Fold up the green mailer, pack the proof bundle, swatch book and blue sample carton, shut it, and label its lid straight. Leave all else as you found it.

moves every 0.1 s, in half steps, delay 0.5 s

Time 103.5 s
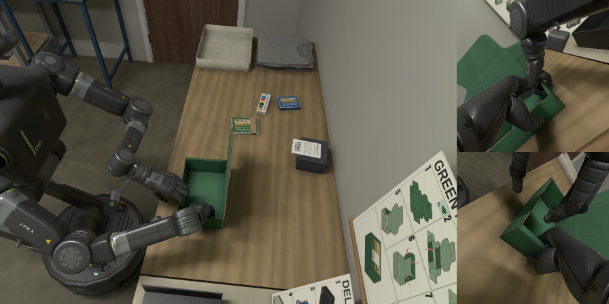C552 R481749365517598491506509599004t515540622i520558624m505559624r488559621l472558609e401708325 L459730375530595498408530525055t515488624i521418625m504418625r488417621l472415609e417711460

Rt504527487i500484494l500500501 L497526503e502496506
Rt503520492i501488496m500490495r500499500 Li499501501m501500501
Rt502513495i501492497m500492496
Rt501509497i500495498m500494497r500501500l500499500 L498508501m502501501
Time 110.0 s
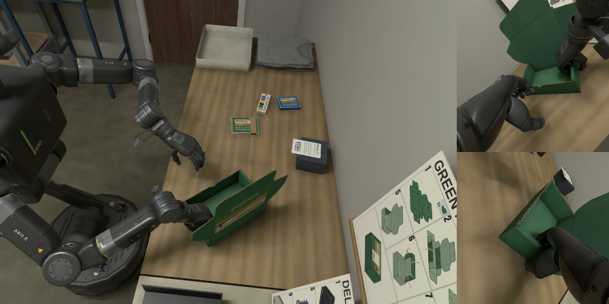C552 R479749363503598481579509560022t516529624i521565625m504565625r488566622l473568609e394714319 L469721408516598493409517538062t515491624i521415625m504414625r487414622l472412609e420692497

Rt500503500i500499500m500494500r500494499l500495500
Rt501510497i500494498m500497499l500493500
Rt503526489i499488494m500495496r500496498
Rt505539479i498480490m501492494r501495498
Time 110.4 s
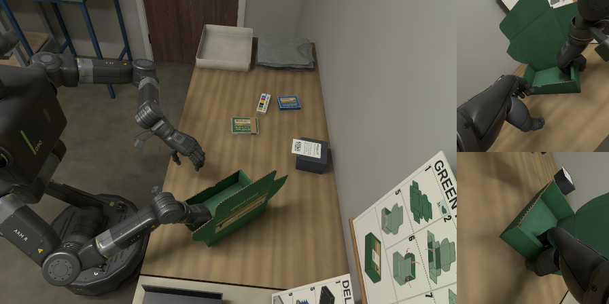C552 R479749363503598481579509560012t515532624i521559626m504559626r488559622l473563609e393715319 L469721408516598493409517538062t515491624i521415625m504414625r487414622l472412609e420692497

Rt505539478i498479490m501490494r501494497
Rt505539478i497477489m501488494l500498500
hold
Rt504538479
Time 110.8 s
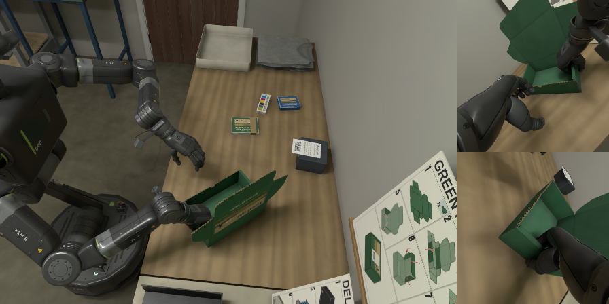C552 R479749363503598481579509560006t515534625i521555626m504555626r487553622l473555609e393715319 L469721408516598493409517538062t515491624i521415625m504414625r487414622l472412609e420692497

hold
hold
R498498501500498500500
R498498501500486500500
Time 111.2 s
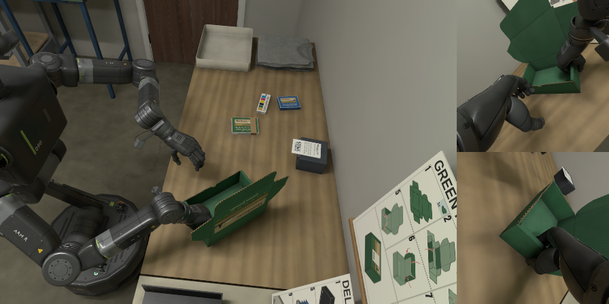C552 R479749363503598481579509560003t516537624i523556626m505555625r487553622l473553609e393715319 L469721408516598493409517538062t515491624i521415625m504414625r487414622l472412609e420692497

R498498504500474500500
R498496504500464500500
R498498507500460500500
R500498506499460498500t502538479i498475487m500490495r500499500
R498498507499460498500
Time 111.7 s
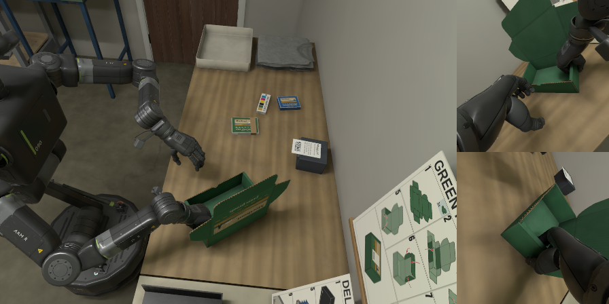C552 R479749363504598481579509561003t516537624i522556626m505554625r487552621l473551609e393715319 L469721408516598493409517538062t515491624i521415625m504414625r487414622l472412609e420692497

R497498505500462500500i498474487m500491495r500498500
R498498504500462500500t500536480i499473487
R498498504500462500500
R498498504500462500500r501498499
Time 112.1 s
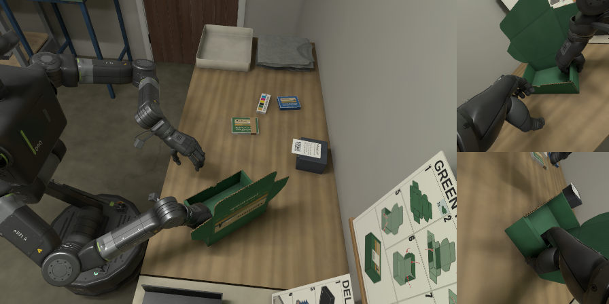C552 R480749364509598483561509579003t518538624i521557626m505553625r488549620l473551609e394713319 L469721408516598493409517538062t515491624i521415625m504414625r487414622l472412609e420692497

R498498504498464501500
R498498504498464501500
R498498504500466500500t498536480
R497498503500468500500
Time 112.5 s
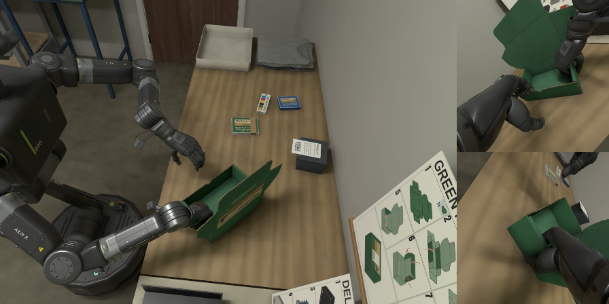C552 R480749364512598485543508590002t519538624i521558626m505553625r488548620l473551609e396712319 L469721408516598493409517538062t515491624i521415625m504414625r487414622l472412609e420692497

R498498501500478500500
hold
R498498501497496500500
hold
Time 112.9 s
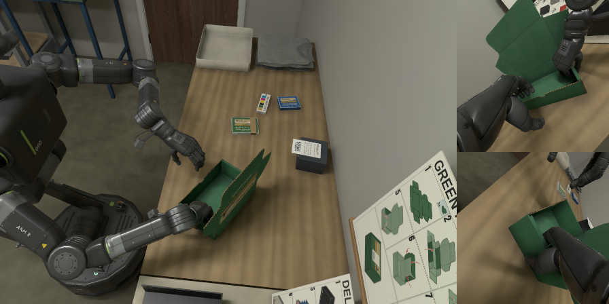C552 R480749365516598489518508598002t519538624i521558626m505553625r489547620l473551609e399709322 L469721408516598493409517538062t515491624i521415625m504414625r487414622l472412609e420692497

Rt497536480i498472486m500492495
R497498500500500500500
hold
hold
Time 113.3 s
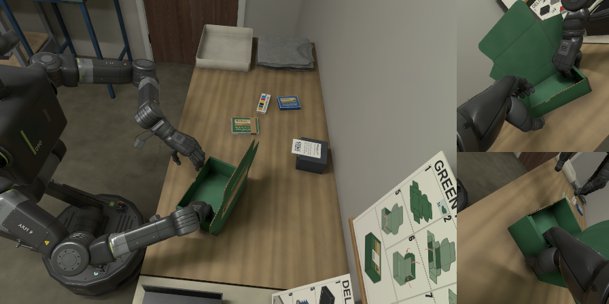C552 R480749366517598491508508599002t518538624i521558626m505553625r488547620l473551609e401708324 L469721408516598493409517538062t515491624i521415625m504414625r487414622l472412609e420692497

hold
R497498500 L494498502
Rt496536480i497473487r500496498
hold
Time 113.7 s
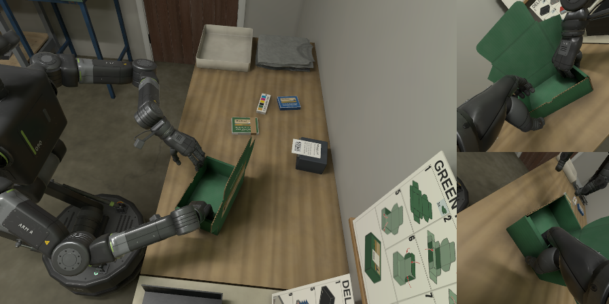C552 R480749366517598490508509599003t518538624i522558626m505554625r488548620l473551609e401708324 L469721408516598493409517538062t515491624i521415625m504414625r487414622l472412609e420692497

R497498500
hold
hold
R499498498500492500500 L487506464502498496500t500498500i500501500r500503500l500503500
R499498498500486500500 L476514426501494492500t500491500i500505500m500502500e519510431
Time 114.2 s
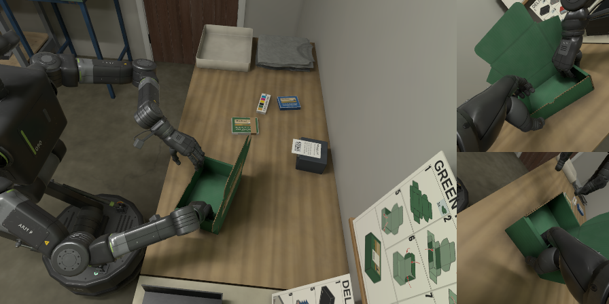C552 R480749365517598490508508599003t518538624i522558626m505554625r488549620l473551609e401708323 L468721408516598493409517538062t515491624i521415625m504414625r487414622l472412609e420692497

R500498500500480500500 L466520397501492489500t500498500i500503500r500502500l500501500
R499498498500480500500t495535480i498472486m500492496r501496498 L468520396501492489500t500494500i500504500m500502500l500501500
R500498500499478498500 L466522397502492487500t500503500i501500500m500502500
R498496501499480498500 L468522398502492487500
R498496501500480500500 L466520400501492489500i500499500e499512392
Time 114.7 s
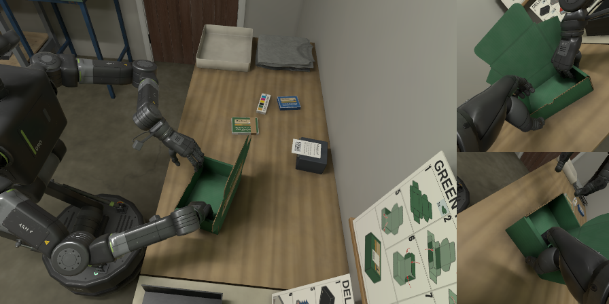C552 R480749365517598491505508600003t517538624i521558626m505554625r488548620l473551609e401707324 L467721405517598493409518538061t515490624i521415625m504415625r487416622l473414610e420692496

R500496500500482500500 L470518410499494490500
R500498500498486501500 L478510437501496492500
L489506469
L496500495
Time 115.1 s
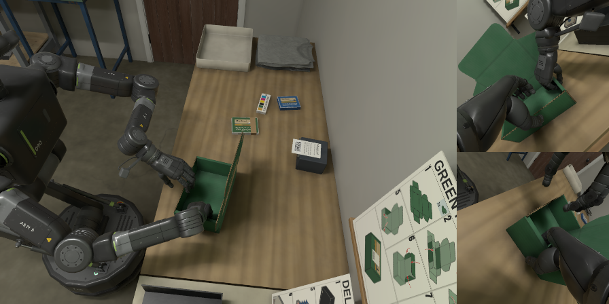C552 R480749365518598494491508599003t517538624i521558626m505554625r488548620l473551609e403705326 L461726383526597496409526532055t515487624i521418625m504417625r487417622l473416610e423697472

hold
L497496503
hold
hold
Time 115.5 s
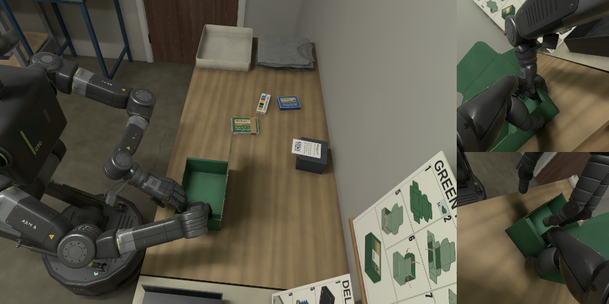C552 R481749365518598495482508598003t517538624i521557626m505554625r488548620l473551609e405703328 L457729370531595498409530530056t515489624i521418625m504418625r487417622l473416610e422698458

hold
Rt495536480r501495497 L499516496
L498534489
L496542490
L496532495
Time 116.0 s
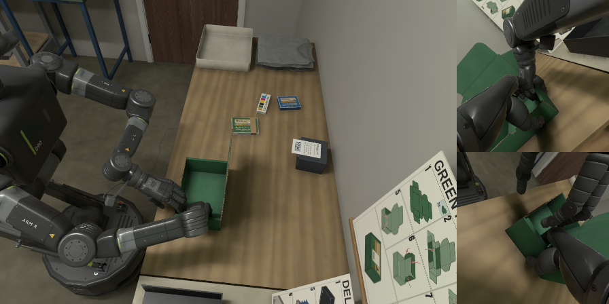C552 R480749365518598495482508598003t516538624i521557626m505554625r488548620l473551609e405703328 L457729370531595497409530530056t515489624i521418625m504418625r487417622l473416610e422698458

L498524501
Rt496527487i499479490m500494497r501496498 L498528504
Rt497510496i500493497m500498499r500499499
Rt500499500i501501500m500501500r500501500l500501500 L501526504
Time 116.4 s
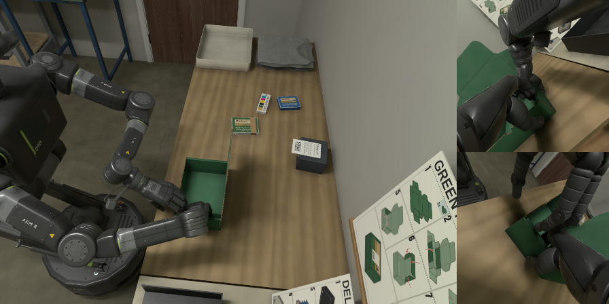C552 R480749365518598495482508598003t516538624i521557626m505554625r488548620l473551609e405703328 L457733369531595498409530530056t515489624i521418625m504418625r487417622l473416610e422699457

Ri502502501m500502500r500502500l500502500 Li501503501
Rt501499500i501502500m500502500r500502500l500503500 Li501504501
Rt500499500i500502500m500503500r500503500l500503500 Li501504502m501501501
R501498502m500502500 Li501505502
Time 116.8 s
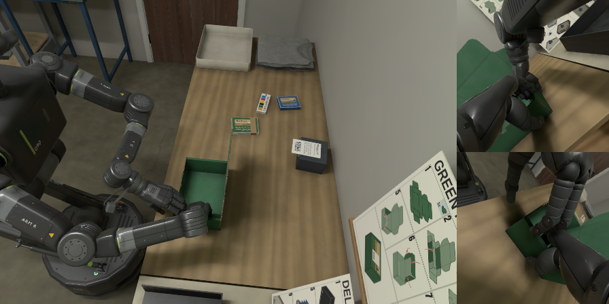C552 R480749365518598495482509598003t516537624i518557626m505554625r488548620l473551609e405703328 L457735368533594496410533529057t515489624i520416625m504417625r487417622l473416610e420702457

Rt500500499i500501500
Rt500498499i500503500m500503500r500504500l500503500 Li501506501m500501500
Rt499494499i500506499m500508500r500510501l499511500 Li500507500
Rt499493500i500505499r500511501l500509500
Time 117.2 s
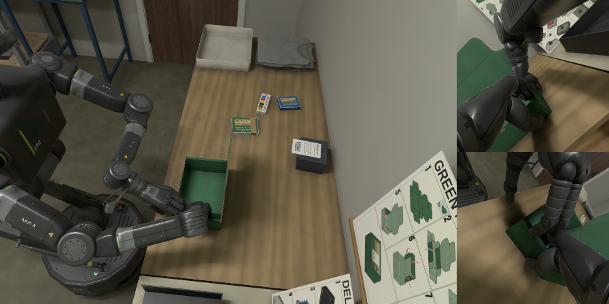C552 R480749365518598495482509598010t516534624i521560626m505556625r488551620l473554609e405703329 L457736368534594495411534530058t515489624i521415625m504417625r487417622l473416610e420702457

Rt499496501i500503500m499505501r500510502l500507500 Li500508500
Rt499498501i500502500m499503500r500507501l500507500
Rt500494501i500507500m499508500r500510501l500510500 Li500508500
Rt500492500i500508500m500509500r500509500l500511500 Li500509500m500499499
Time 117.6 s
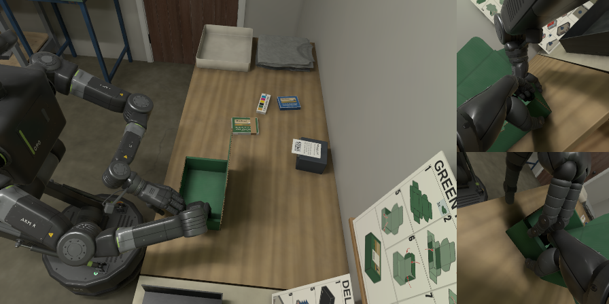C552 R480749365518598495482509598013t516532624i521562626m505559625r488554620l473556609e405703329 L457735367534594495411534530058t515489624i521415626m504418626r487417622l473416610e420702457

Rr500507500
hold
Rt500499500 Li501509500
Li501510500
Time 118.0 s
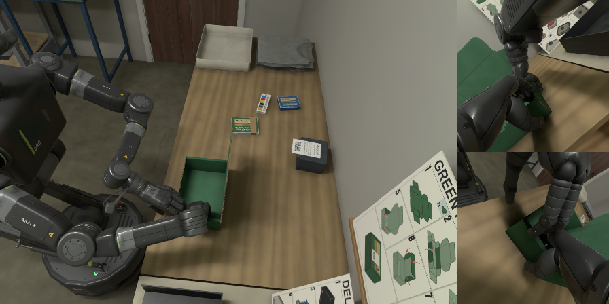C552 R480749365518598495482509598027t515526624i521568625m504567625r488568622l473569609e405703329 L457735368534594495411534529057t515489624i521416626m504418626r487417622l473416610e420702457

hold
hold
Li500510500m500500501
hold
R504500502 Li500511499
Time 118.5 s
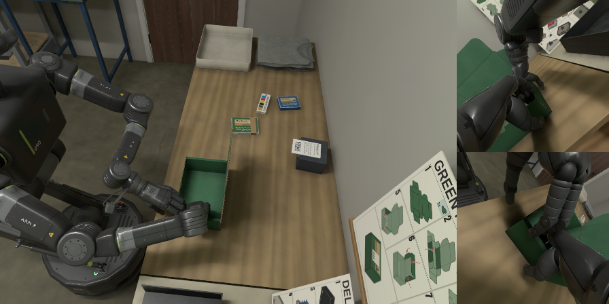C552 R480749365518598495482509598040t515519624i521574626m504574625r487575622l473577609e405703329 L457735368534594495411534529057t515489624i521416625m504418625r487417622l473416610e420702457

Li500511500
hold
hold
L500504506i501511500e504490499
L498484510t500503500i501509500m500497499r500497500l500497500e508480503
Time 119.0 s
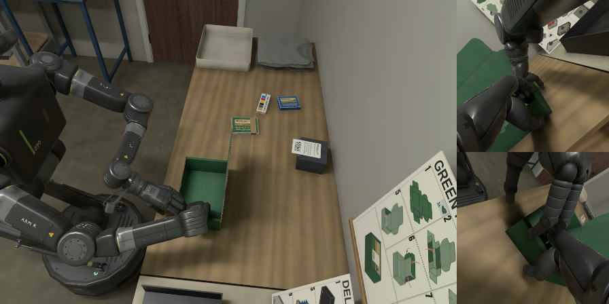C552 R480749365518598495482509598040t515519624i521574626m504574625r487575622l473577609e405703329 L457735368534594495411534529057t515489624i521416625m504417625r487417622l473416610e420702457

L498462531504502510500i501508500
L497448558501504510500i500504500m500497500
L512446590499508511500i499496500l500499500
R495490504 L529458610499512511500i499492500e509476614
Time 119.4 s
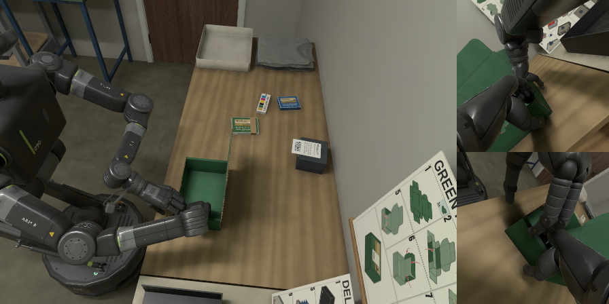C552 R481749365518598495482509598040t515519624i521574626m504574625r487575622l473577609e406703329 L457735368534594495411534529057t515489624i521417625m504418626r487417622l473416610e420702457

R497458503 L545468620499512514500i499492500e501472626
R498418501t500498500i500502500m500502500r500502500l499503500 L549470621499512514500i500494500e492470626
R496386498502504499500t500492500i500508500m500508500r500508500l499508500 L548470620499512514500e483470621
R486386496500510500500t500489500i500511500m500511500r500511500l500510500 L543472614499512511500
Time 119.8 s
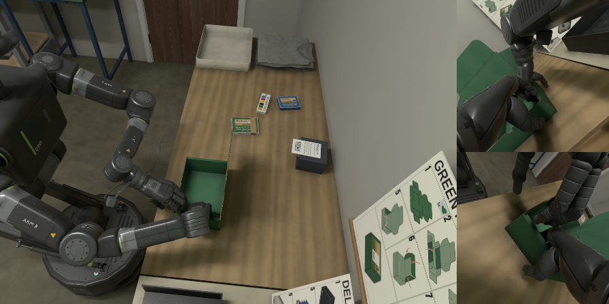C552 R481749365518598495482508598040t515519624i521574626m504574625r487575622l473577609e406703329 L457729374529596496409529531057t515491624i522424626m504414625r487414622l473412610e423698466

R467406486500528500500 L527480577499510508500
R452432481500542500500l500504500 L512490535
R456464480500538500500l500501500 L500498506
R474482488500520500500
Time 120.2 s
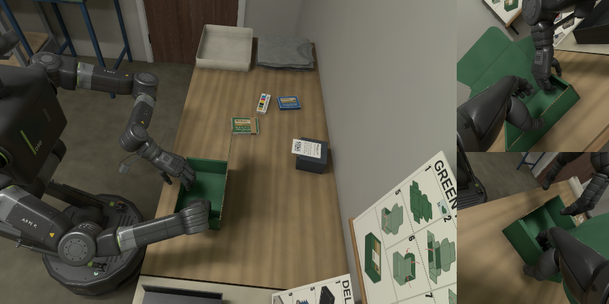C552 R481740365518598495482509598042t515518624i521575626m504575626r487576622l473578609e406699327 L465723396521598494410521538062t515492624i521415626m504414625r487414622l473412609e422693489

hold
hold
hold
hold
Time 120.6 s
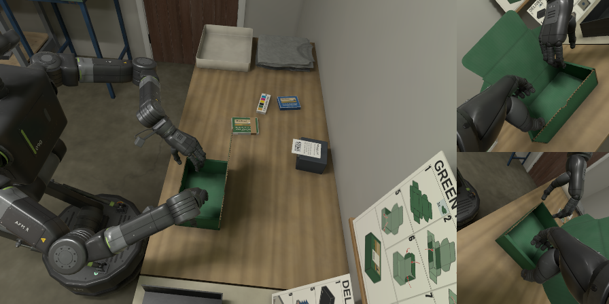C552 R475723363518598491501509600062t515508624i521585626m504585625r487586622l472588609e401699317 L470720408516598492411517543062t515492624i521415626m504414625r487414622l473412609e420690498

hold
hold
hold
R496496501
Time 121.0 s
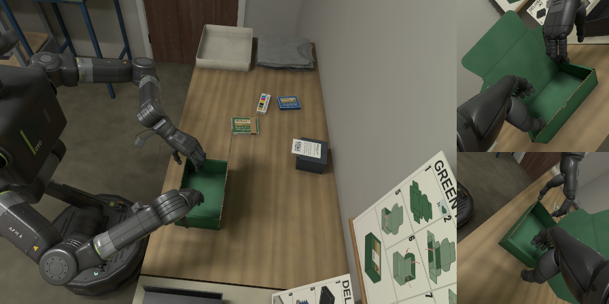C552 R473722362517598490506509599063t515508624i521585626m504585625r487586622l473588609e400699316 L470720408516599493411517543062t515492624i521415626m504414625r487414622l473412609e420690498

hold
hold
hold
R485490486508528501500e475508468 L481492551500506500500t500502500i500497500m500498500r500498500l500498499
R472480471518554500500 L463484601500514500500t500508500i500492500m500492500r500492500l500493498
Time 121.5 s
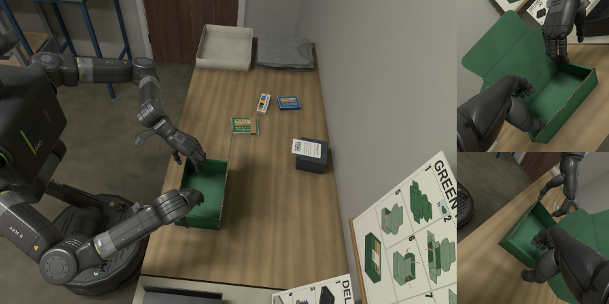C552 R473722362517598490506509599063t515508624i521585626m504585625r487586622l473588609e400699316 L470720408516599493411517543062t515492624i521415626m504414625r487414622l473412609e420690498

R459472459524574500500 L449478639500518500500t500513500i500487500m500487500r500488500l499489496
R458468460527576501500 L444476643500520500500t500517499i500487500m500484500r500487500l499488495e406470639
R459472459527576501500 L444476643500520500500t500514499i500490500m500487500r500487500l500490495e393462633
R462474459527574501500 L449478642500520500500i500493499r500491500l500494497e381456622
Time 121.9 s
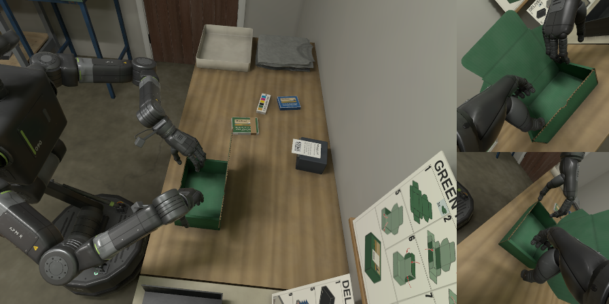C552 R473722362517598490506509599063t515508624i521585626m504585625r487586622l473588609e400699316 L469720408516599493411517543062t515492624i521415626m504414625r487414622l473412609e420690498

R462476459525574502500 L447478641498520501500e369454608
R463474460525570502500 L451480633498518501500i500497499
R473482475517548501500 L467484590
L483492541
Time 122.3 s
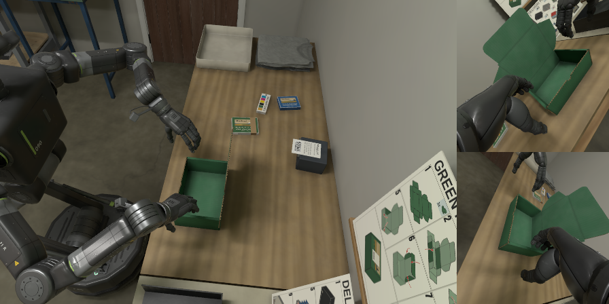C552 R466718355514599498549494587063t515508624i521585626m504585625r487586622l473588609e389704305 L461717432515598491417518552093t515507624i521399626m504399626r487400622l472400605e408688519

R499500498 L497498505501502502500
L502500499
hold
hold
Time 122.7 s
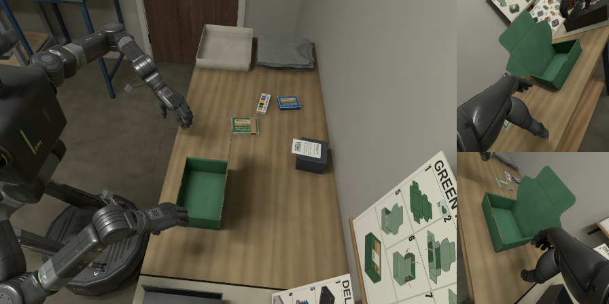C552 R459713347515598509584482551063t515508624i521585626m504585625r487586622l473588609e373706294 L451713459514598488424518562096t515512623i521394624m504394626r487393622l472396602e380678543

B500502498
B502510490
B504521479
B507532468
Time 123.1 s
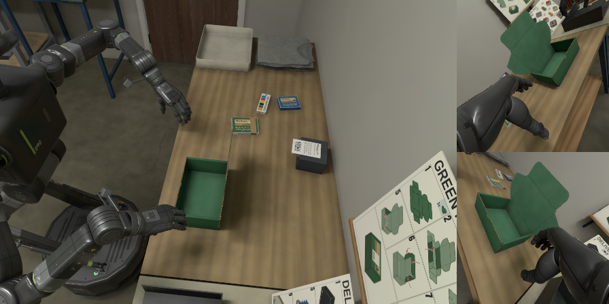C552 R459713347515598509585483549063t515508624i521585626m504585625r487586622l473588609e373706294 L451713460513598489424517563096t515513623i521394624m504394626r487393622l472396602e380678543

B509542458
B511550450
B513557443
B515562438
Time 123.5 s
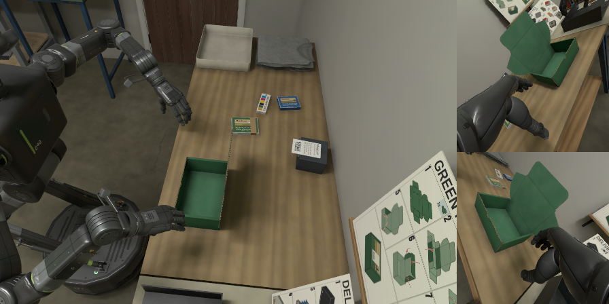C552 R457713346515598509586482547063t515508624i521585626m504585625r487586622l473588609e371706297 L453712459513599489426517565096t515512623i521394624m504394626r487393622l472396602e384678545

B515564435
B515566434
B516566434
B515562437
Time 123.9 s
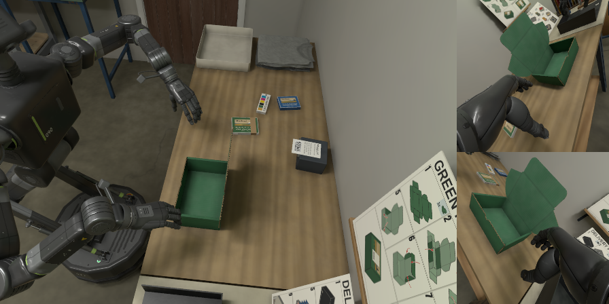C552 R454713350516598507591482537063t515508624i521585626m504585625r487586622l473588609e364706307 L463713462512598487434517573096t515512623i521394624m504394626r487393622l472396602e400678553

B513557442
B511549450
B509542459
B507532468
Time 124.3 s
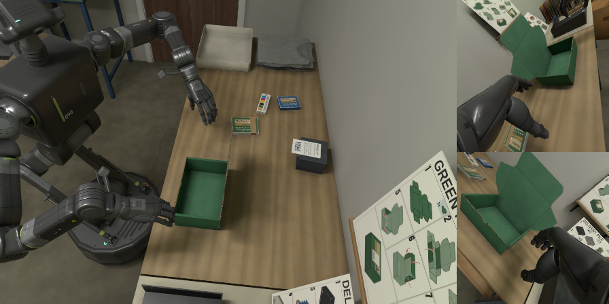C552 R450713354517598504596482520063t515508624i521585626m504585625r487586622l473588609e353706328 L478713463509598485448517584096t515512623i521394624m504394626r487393622l472396602e433678564

B504521479
B502509491
hold
hold
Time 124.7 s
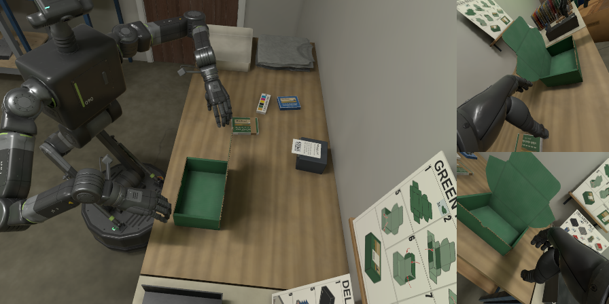C552 R447713359517598501598483504063t515508624i521585626m504585625r487586622l473588609e347706349 L493713462506598484462517591096t515512623i521394624m504394626r487393622l472396602e465678568

hold
hold
hold
hold
